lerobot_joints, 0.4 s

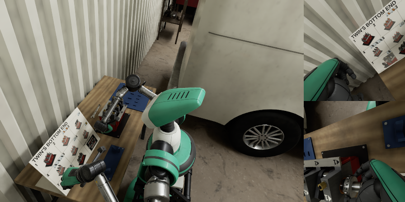R joints 121 15 -126 102 92 -98 -55, 458 -179 131, 48 -84 -25, -45 1 -89, 32, tips 16 15 124, 15 79 126, 6 45 63, -10 43 56, -22 41 51. L joints 106 101 -68 134 89 -82 33, 381 340 282, 0 1 -100, -100 1 1, 22, tips 15 -21 124, 15 -72 125, 6 -43 74, -10 -40 66, -21 -39 60. Torso joints 231. Base. Camera 88 675 1112, 8 -77 -63, -97 -21 14
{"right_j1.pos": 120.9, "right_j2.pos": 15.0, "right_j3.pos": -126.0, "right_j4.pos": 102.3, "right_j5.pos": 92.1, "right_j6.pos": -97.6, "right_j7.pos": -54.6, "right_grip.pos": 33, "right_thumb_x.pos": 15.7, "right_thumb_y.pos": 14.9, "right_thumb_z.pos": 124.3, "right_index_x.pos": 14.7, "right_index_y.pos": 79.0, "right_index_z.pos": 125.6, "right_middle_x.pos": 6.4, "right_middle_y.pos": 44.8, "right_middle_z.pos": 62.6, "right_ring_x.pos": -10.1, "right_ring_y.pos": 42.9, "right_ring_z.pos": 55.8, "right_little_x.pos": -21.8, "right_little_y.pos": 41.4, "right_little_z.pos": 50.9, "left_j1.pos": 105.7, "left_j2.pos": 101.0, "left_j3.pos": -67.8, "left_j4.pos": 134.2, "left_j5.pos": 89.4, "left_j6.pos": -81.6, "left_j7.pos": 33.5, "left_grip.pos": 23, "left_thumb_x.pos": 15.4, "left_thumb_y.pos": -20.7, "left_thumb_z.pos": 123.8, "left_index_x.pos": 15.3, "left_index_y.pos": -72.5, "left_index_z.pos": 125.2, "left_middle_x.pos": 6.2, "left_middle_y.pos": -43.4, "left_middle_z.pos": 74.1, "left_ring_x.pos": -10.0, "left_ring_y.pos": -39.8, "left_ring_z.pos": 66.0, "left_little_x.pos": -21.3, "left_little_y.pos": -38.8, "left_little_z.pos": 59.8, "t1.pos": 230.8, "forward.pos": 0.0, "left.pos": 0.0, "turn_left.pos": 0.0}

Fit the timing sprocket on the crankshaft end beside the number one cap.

{"right_j1.pos": 121.4, "right_j2.pos": 16.8, "right_j3.pos": -126.6, "right_j4.pos": 103.8, "right_j5.pos": 91.3, "right_j6.pos": -97.3, "right_j7.pos": -55.0, "right_grip.pos": 18, "right_thumb_x.pos": 17.0, "right_thumb_y.pos": 36.9, "right_thumb_z.pos": 120.3, "right_index_x.pos": 17.2, "right_index_y.pos": 56.1, "right_index_z.pos": 121.3, "right_middle_x.pos": 6.4, "right_middle_y.pos": 44.8, "right_middle_z.pos": 62.5, "right_ring_x.pos": -10.2, "right_ring_y.pos": 43.2, "right_ring_z.pos": 55.5, "right_little_x.pos": -21.4, "right_little_y.pos": 41.4, "right_little_z.pos": 50.9, "left_j1.pos": 105.7, "left_j2.pos": 100.9, "left_j3.pos": -67.7, "left_j4.pos": 134.3, "left_j5.pos": 89.4, "left_j6.pos": -81.7, "left_j7.pos": 33.6, "left_grip.pos": 23, "left_thumb_x.pos": 15.5, "left_thumb_y.pos": -20.7, "left_thumb_z.pos": 123.8, "left_index_x.pos": 15.2, "left_index_y.pos": -72.9, "left_index_z.pos": 125.1, "left_middle_x.pos": 6.0, "left_middle_y.pos": -43.6, "left_middle_z.pos": 73.4, "left_ring_x.pos": -10.0, "left_ring_y.pos": -39.7, "left_ring_z.pos": 66.0, "left_little_x.pos": -21.0, "left_little_y.pos": -38.8, "left_little_z.pos": 59.9, "t1.pos": 230.9, "forward.pos": 0.0, "left.pos": 0.0, "turn_left.pos": 0.0}
